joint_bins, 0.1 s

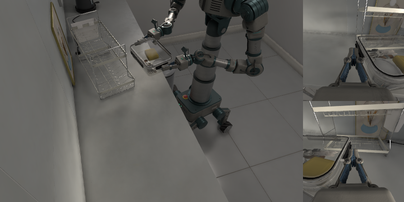R joints -18 42 -30 128 -61 -38 -94, 414 -213 939, 99 12 -8, 12 -99 1, 0. L joints -16 16 -35 123 -63 -34 -115, 415 79 939, 99 -14 -7, -14 -99 0, 0. Torso joints 426. Base. Camera 964 899 1778, -33 -57 -75, -87 50 0

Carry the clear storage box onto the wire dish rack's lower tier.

120 136 139 127 124 133 142 0 130 119 122 122 122 126 126 0 128 128 128 128
